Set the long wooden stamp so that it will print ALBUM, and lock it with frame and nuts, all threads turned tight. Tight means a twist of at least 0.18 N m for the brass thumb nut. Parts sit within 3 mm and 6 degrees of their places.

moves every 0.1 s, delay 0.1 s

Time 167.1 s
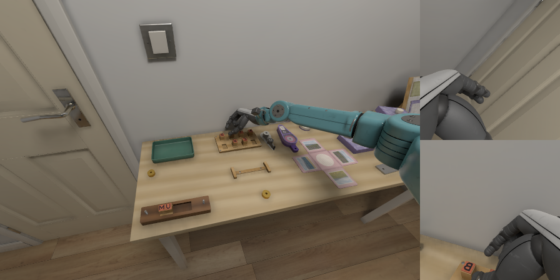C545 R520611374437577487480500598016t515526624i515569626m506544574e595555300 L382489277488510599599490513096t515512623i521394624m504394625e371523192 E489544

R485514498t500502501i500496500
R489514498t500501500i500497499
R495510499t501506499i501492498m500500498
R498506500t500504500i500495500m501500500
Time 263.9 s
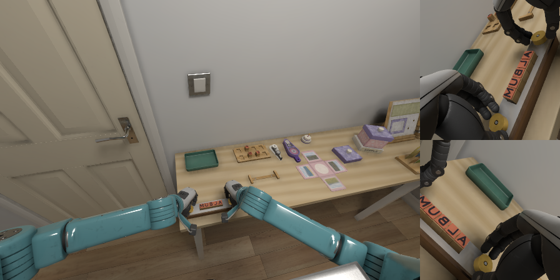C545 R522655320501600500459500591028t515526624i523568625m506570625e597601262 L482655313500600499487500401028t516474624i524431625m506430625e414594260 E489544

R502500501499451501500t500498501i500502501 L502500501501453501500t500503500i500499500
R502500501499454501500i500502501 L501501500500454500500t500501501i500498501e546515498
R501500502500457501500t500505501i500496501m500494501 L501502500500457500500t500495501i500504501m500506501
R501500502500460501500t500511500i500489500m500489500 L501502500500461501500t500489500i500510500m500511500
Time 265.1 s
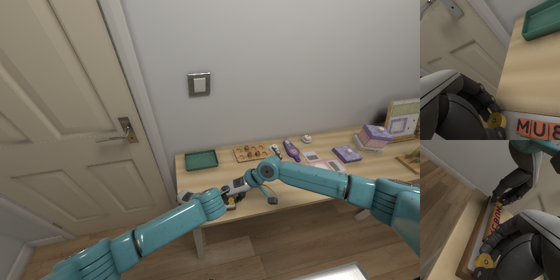C545 R523655320500600500400500503018t516531624i524564625m506564624e601583283 L482655313500600500582500443017t515468623i524435625m506436624e442601259 E489544

Lt502485495i498509497
R500500500500502500500t500513496i499493498 L500500500500501500500
R500500500500507500500t500515496i499492498m500493498 L500500501500507500500
R500500500500515500500t500515495 L500499501500515500500
R499501499500527500500m500492497e507512480 L500499500500527500500e472496502
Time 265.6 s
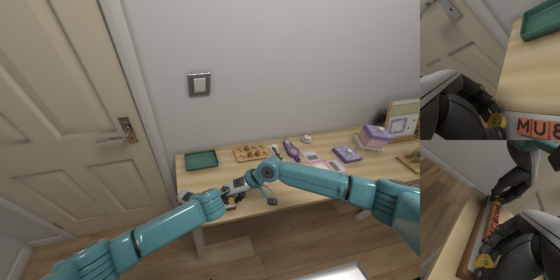C545 R523656320500600500400500507017t515531624i524563625m506564625e602583283 L482655313500600500580500440017t515468623i523435625m506437624e441601259 E489544

R499501499500538500500 L500500499500537500500
R498500498500545500500t503517495 L500500499500543500500
R498500499500548500500t504518494i498492497m500491496 L500499499500547500500e453484503
R498500500500550500500 L500499499499548499500
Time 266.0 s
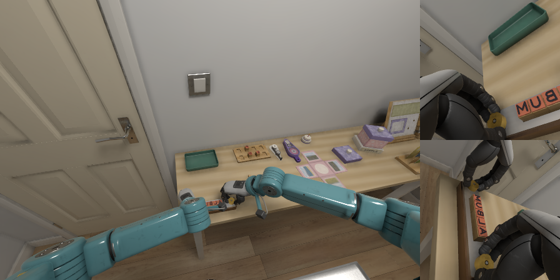C545 R522656320500600499422500562017t513531624i524562625m506564625e602594269 L482656313499600501533501405017t515468623i523435625m506437624e421597260 E489544

R499500500501551500500t504519494 L500500499499548499500e459475507
R499500500501551500500i499493498 L500500499500549499500
R499500500500551500500 L500499500500549499500
R498500500500550499500 L500500500499549499500e481461523
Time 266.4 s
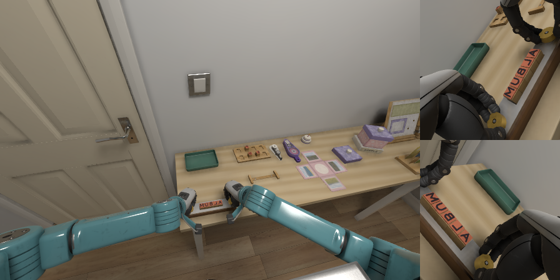C545 R522656320499600500485500599017t514531624i524562625m506564624e585608255 L482656313500600500461500408017t515468623i523435625m506437624e406586264 E489544

R498500500500549499500 L501500500499547499500
R498500500500542499500e452509497 L500499500500540499500e506450536
R499500500500532499500t503514496i499494498m500493497 L500499501500530499500t501488496i499507498m500505498
R499499500t501505499i500498499m500497499 L500498502t500496499i500502499m500502499
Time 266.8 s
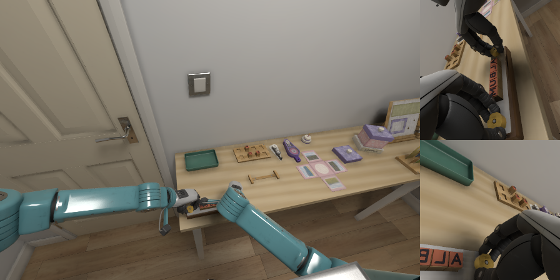C545 R522656320499600500544500590017t514532624i524563625m506564625e569613251 L482656312500600500417500445017t515468623i523435625m506437624e405570274 E489544

R499499499500499500500t500499500i500501500m500501500 L501498501500499500500t500501500i500499500m500499500
R499498499500482500500t500499500m500501500 L502499498499484500500t500501500i500499500m500498500
R500498499500470500500t500498500i499502500m500502500 L501499499500471500500t500501500i500498500m500498500
R500499499500460500500t500497500i500502500m500502500e548489509 L500499501500460501500t500501499i500497500m500497500
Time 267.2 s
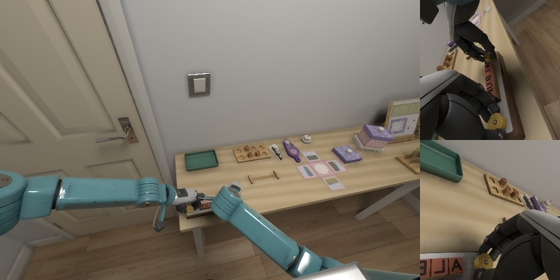C545 R522655321500600500540500591021t514530624i524565625m506567625e572613252 L482655313500600499418500442021t515471624i523434625m506436624e404574271 E489544

R501500499499453500500t500493500i500505500m500505500 L500499502501453501500t501502499i500496500m500496500
R501500500499450500500i500505500m500505500 L501499502501450500500i500499500m500497500e519539478
R501500500500450501500t501496500m500503500 L501499501501450500500t501501500
R501500500500450501500m500500501 L501499501501450500500
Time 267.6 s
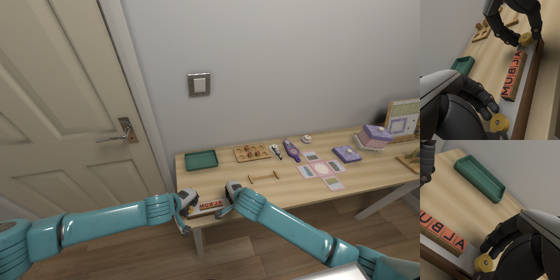C545 R522655320500600500473500596032t514524624i524569625m506571625e594603260 L482655313500600499472499404028t515474623i523431625m506432624e410591261 E489544

R501500500499450500500m500499500 L501500501501451500500e542526493
R502501500499452500500 L502500501501452501500
R502501501499454501500t500502500i500499500m500498499 L501501501500454501500t501502501i500499501m500499501
R502500503499458501500t500507500i500493500m500492500 L500501500500457501500i500505501m500505501e544509500
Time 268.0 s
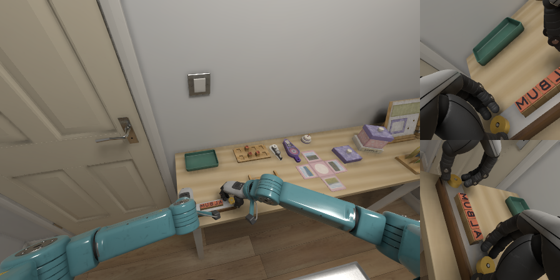C545 R522656319501600500416501554032t515523624i524570625m506571625e604588275 L482655313500600500542500409029t515475624i523432625m506432624e429600258 E489544

R501500502500462501500t500508500i500492500m500491500 L500501500500461501500t500501501i500505501m500504501
R500500502500471501500t500504500i500499500m500498500 L500501500501472501500t500493499i500502499m500502499
R500500501500482500500t501511497i499496499m500496498 L501501499500484500500t500498500i500502500m500501500
R499500500500496500500t501517495i499494498m500494497 L500500499500497500500t500495500i500505500m500504500
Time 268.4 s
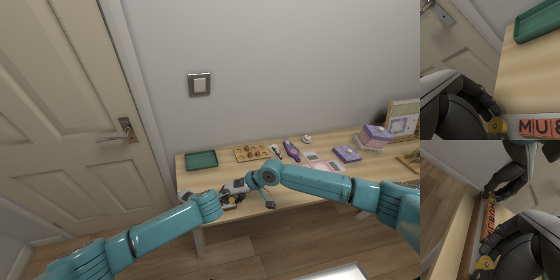C545 R523656320500600500401500511020t516529624i524564625m506564625e602583282 L482655313500600500578500438025t515476624i523436626m506435625e440601259 E489544

R499500499499509500500t501518495i499492498m499492497 L499500500500509501500t500501500i500504500m500503501
R500500499499523500500t500516495i499493498m499490497e506510483 L500500500500523500500i500504500m500504500
R499501499500535500500t501516495m499489496 L500500500500534500500t500494499i500502499m500501499
R499501499500543499500i499493498 L499500499500542500500t501486497i499505498m500505498e455491502
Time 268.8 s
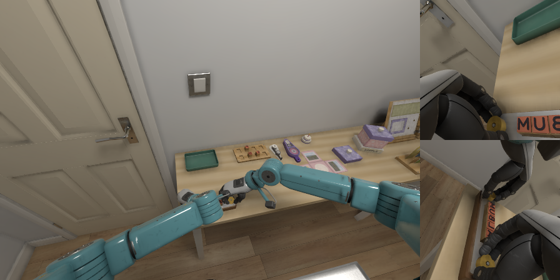C545 R522656320500600499404500528016t515533624i524562624m506565625e603587277 L482656313500600500566500425021t515474624i524439626m506438625e433601258 E489544

R499500499500547500500e493532463 L499500499500546500500t501479494i499509496m500507496
R500500500501549500500 L499500499500548500500
R501500501501550499500 L498500499500548499500i498510497m499509497e456477505
R501500501500551499500 L498499499500548499500i498510497m499509497
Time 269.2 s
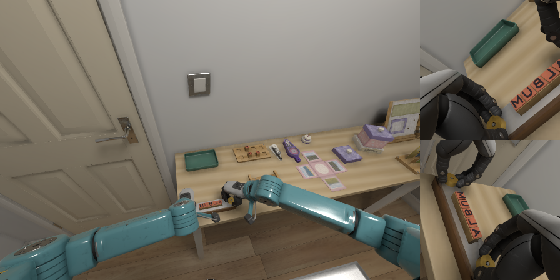C545 R522655320499600499436500577016t515532624i524562624m506565625e600597265 L482655313499600500512501401017t516471624i524440625m507438625e418596260 E489544

R501500501500550499500 L497500500499549500500
R501500501501550499500 L498500500499549500500e476462520
R501500501501549499500e446519485 L498500500499548500500
R501500501500543499500t499517494e454510497 L497500501500542500500
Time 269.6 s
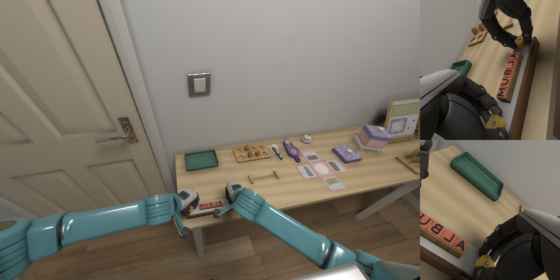C545 R522656320499600500515501599016t516532624i524561624m506564625e575612252 L483656312500600500436500423016t517470624i524439625m506438625e404578269 E489544

R501500501500535499500t499515495i499494498m500491497 L497500502500534499500t499485496i498510497
R501499500501520499500t500507498i499498499m500496499 L497499503500519500500t499493499i499504499m500504499
R501499500501504499500t501500500i500501500m500501500 L497498503500503500500t501500500i500499500m500499500
R501499500500487500500t501500500i500502500 L500499499499488500500t501501500
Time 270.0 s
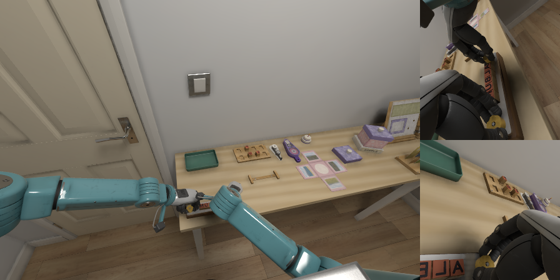C545 R521656320499600500554500584017t516531624i523561624m506564625e565614251 L482656313501600501411501454017t516470624i524439626m506437626e406566277 E489544

R501498500500473500500t500499500i500502500m500502500e534495505 L500499499499475501500t500502499i500499499m500499499
R501499500500462500500t499499500i500503500m500503500 L500499501499463501500t500503500i500498500m500499500
R501499500500454500500t499497499i500504500m500504500 L499499502500455500500t500504500i500496500m500498499e505543470
R501500499500449500500t497494500i500506501m500504500 L499500502501451500500t499505500i500492500m500494499
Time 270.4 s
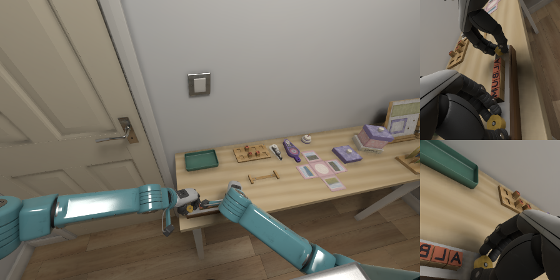C545 R522655320500600500515500599023t517528625i524564624m506567625e582610254 L482655313500600499436499423023t516473624i524436625m506434626e405583265 E489544

R500500499500448501500m500503500 L500500502501450500500i499493500m500494499e526535483
R500499499499449501500t499496500 L501500501501450500500t499502500m500496500
R500499499499449501500i500502500 L501499501501450501500
R500500499499450501500 L501500501500452501500m500501501e545521497
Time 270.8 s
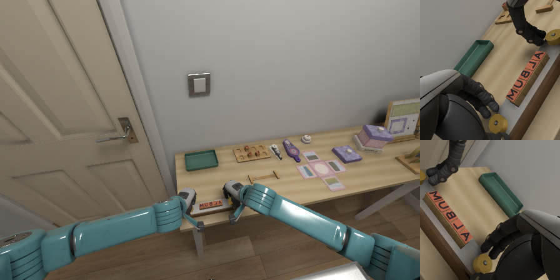C545 R522655320501600500444501583032t515523624i524569625m506570625e600597266 L482655313501600500503500400033t516477624i524429625m506428625e418597259 E489544

R501500499499452501500 L501501501500454501500
R501499500500456501500t500506500i500494500m500495500 L501501501500456501500t500495501i500506500m501505500
R502500501500460501500t500512500i500489500m500489500 L501501500500459500500t500490501i500511500m501510500
R501500501500467501500t500506500i500494500m500495500 L501501499501468500500t500492501i500509500m500508500e534502501
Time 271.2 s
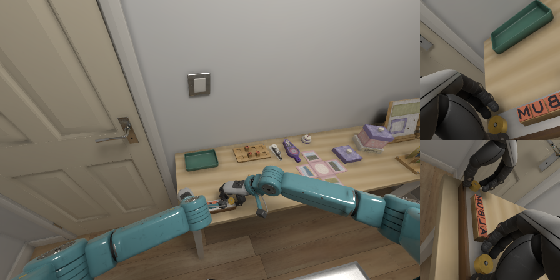C545 R522656320501600500405501530028t516525624i524568625m506568625e603584280 L482655313500600500564500424029t516475624i524431626m506431626e437602258 E489544

R500500500499479501500t500505499m500498499 L501501499500480501500t500495499i500502499m500503499
R500500499499489501500t500510497i499496498m500497498 L500500500500490501500t501491496i499502498m499504497e509496506
Rt501517494i499492497m500493497 Lt502483494i499505498m499508496
Lt502484494i499506498
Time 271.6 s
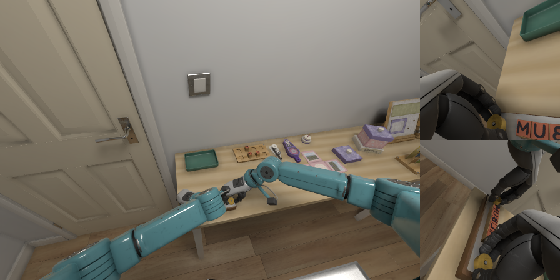C545 R522656320500600499400500503018t516531624i524564625m506564625e601583284 L482656313500600500582500443019t515470624i523437625m506435625e442601259 E489544

Rt501516495i499491498m500491497 Lt502484495i499508498m500510497
Lt502484495
Rt500515495i498491497 Lm500511496
hold
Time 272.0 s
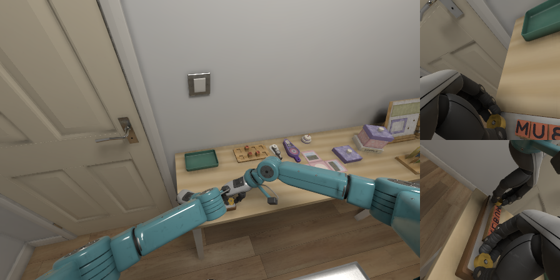C545 R522656320500600499400500503017t516531623i524563625m506563625e601583284 L482656313499600500582501443017t515469624i524438625m506436625e442601260 E489544

L501499500
R501500500
hold
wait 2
R500499501500506500500 L500500500500506500500
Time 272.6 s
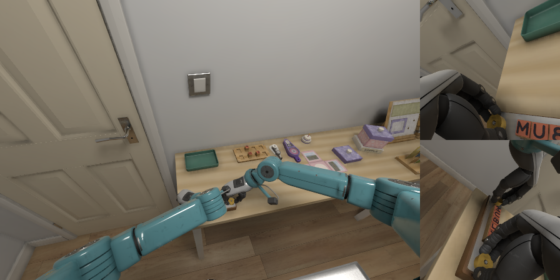C545 R523656320500600499400500503017t516531623i524563625m506563625e601583283 L482655313500600500582500443017t515469624i523438625m506436625e442601260 E489544

R499499501500514500500 L500500500500514500500
R499500499500526499500e507510482 L499500500500525500500
R499500498500537499500 L500500499500536500500
R498500499500544500500 L499499499500543500500e455490502
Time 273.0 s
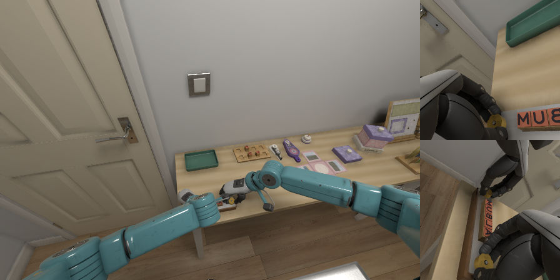C545 R523656320501600499408501538017t515531623i524563625m506563625e604587277 L482656313499600500557501418017t517469624i523438625m506437625e432600259 E489544

R498499500501548501500e491533462 L499500499500547499500t498489497i499505499m500506498
R498499500501550500500 L499500500499548499500
R499499500501550500500 L500499499499548500500t498486496m500508497e459476506
R499499501501550500500 L500500499500548500500t498484495i499507498m500509496
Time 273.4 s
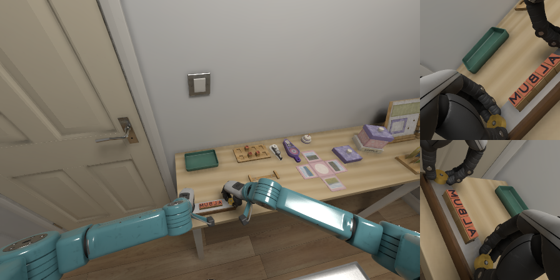C545 R522656320500600499455500589017t514531623i524563625m506563625e596601261 L482656313499600500490500401017t517469624i523438625m506436625e413592262 E489544

R500499501500550500500 L499500500500548499500t498483495e471467514
R499499500500550500500 L499500500499548499500
R499500500500549499500 L499500500499547500500
R500500500500543499500t503517495i499493498e453511497 L499500501499541499500e504451534
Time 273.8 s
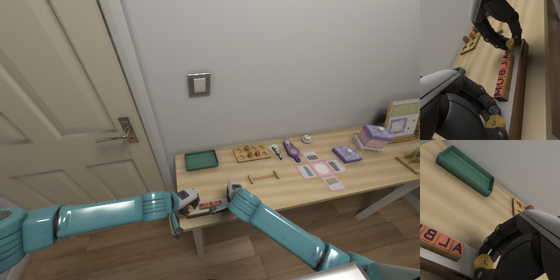C545 R522656321499600500526500596017t514531623i524563625m506563625e574612252 L482656312500600500427500432017t516469624i523438625m507436625e404577270 E489544

R499499500500533499500t502513496i499494498m500493497 L499500502499532499500t499487496i499505498m499508497
R499499500500517499500t501505499i500498500m500497499 L499499503t500495499i500502500m500503499
R500498499500501499500t499500500i499500500m500501500 L499498502500500501500t500501500i500499500m500499500
R500498499500484500500t500499500i500501500e520497503 L501499498500485500500t500501500i500499500
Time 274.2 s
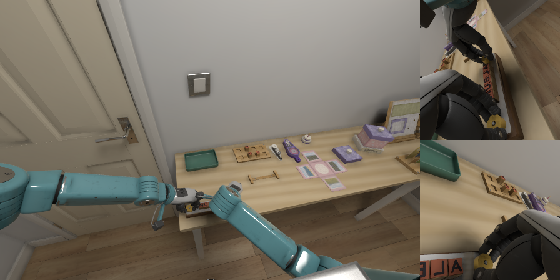C545 R522655320500600500552500585019t515530624i524564625m506564625e566613252 L482655313500600500412500453019t516470624i523437625m506435625e407565278 E489544

R500498499500471500500t500498500i500502500m500502500 L501499499500472500500t500502500i500498500m500498500
R500499499500461500500t500498500i500502500m500502500 L500499501500461501500t500502500i500497500m500498500e495546467
R501500499500454500500t500495500i500505500m500505500 L500499502501454501500t500504500i500495500m500495500
R501500500499451500500m500505500 L500499502501451500500t500506500i500494500e518540478
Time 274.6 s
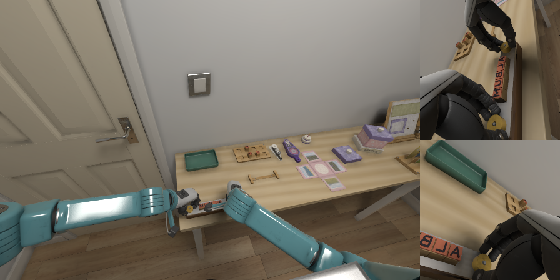C545 R522655320500600500501500600024t515527624i524567625m506567625e584609255 L482655313500600499447499415025t515473624i523434625m506432625e405583265 E489544

R501500500499451500500t500496500e549470526 L501500502501451500500t500504500
R501500500499450501500i500502500 L502500501501451500500
R501501500499450501500 L502500500501451500500
R501501500499452501500 L501501500500453501500e545520497
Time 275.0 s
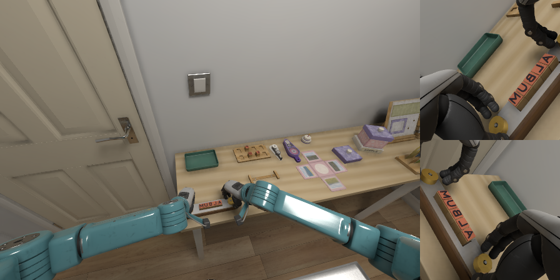C545 R522655320501600500440501580032t515524624i524570625m506571625e598599264 L482655313501600500507500400033t515477624i523430625m506429626e414594260 E489544

R502500501499454501500t500500501m500499500 L501501500500455501500t500498500i500501500m500502500
R502500502499458501500t500506500i500494500m500493500 L502501501500457501500t500492500i500506500m500507500
R501501502500461501500t500511500i500489500m500489500 L502501500500461501500t500489500i500511500m500511500e543505501
R500500502500470501500t500503500i500497500m500498500 L501501499500471501500t500495499i500502500m500502499
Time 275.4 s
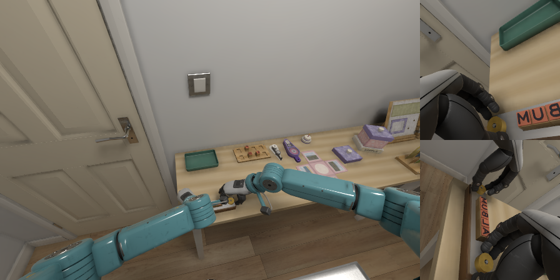C545 R523655320500600500404501527027t515526624i524568625m506568625e604585279 L482655313500600500567500426025t515473625i524433625m506433626e433601259 E489544

R500500501500482500500t501504499m500500499 L500501500500482500500t501490497i500502499m500503498
R500500500500496500500t501510496i499499498m500498497 L500501500500496500500t502484494i499503498m499506496
R500500500500508500500t502517494i499494498m500494497 L500500500500508501500t502483495i499506498m499508497
R499500499499522500500t501515495e506510485 L500499500500522500500t502487496
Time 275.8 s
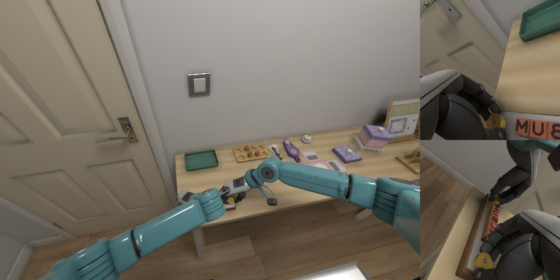C545 R523656320500600500400500508019t515532623i524566625m506566624e602582284 L482656313500600500580500440018t515468623i524435625m506435625e441601259 E489544

R499500499499534500500t502515495i499492498m500492497 L500500500500535500500t501491498m500507498
R499500499500543500500t502514496e502524467 L500500499500543500500e455491502
R498500499501547500500 L500499499500546499500
R498499500501549500500t502515495 L500500499500547499500t500490497m500506498
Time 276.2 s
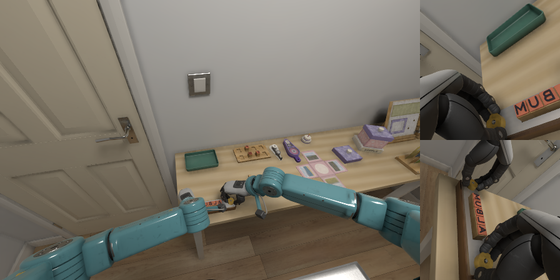C545 R522656320500600499423501563018t514532623i524565624m506565624e603592270 L482656313499600500530500405018t516469624i523435625m506435625e423598259 E489544

R499499501501549500500 L500500499500548500500e458477506
R499500501501550500500 L500500499500548500500
R499500501501550500500 L500500500499548499500
R499499500501549500500 L500500500499548499500t500488497e477464519
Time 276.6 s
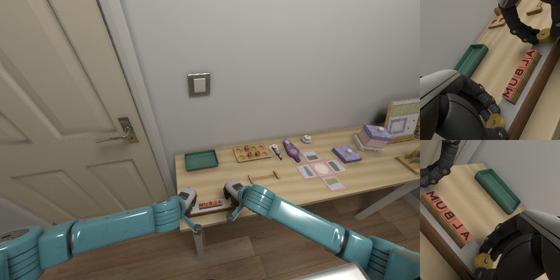C545 R522656320499600499475500597018t514532623i524564624m506565624e593604259 L482656313499600501468500405018t516469624i523435625m506435625e410591262 E489544

R499499500500549499500e446521485 L500500500499547499500t500489497
R499499500500544499500t504516495 L500500500499542499500t500487496i499506498m500507497
R499499501500535499500t503514496m499493498e461507501 L501499500500534499500
R500499500500520500500t501506498i499497499m500497499 L500499501500519499500t500494498i500503499m500503499
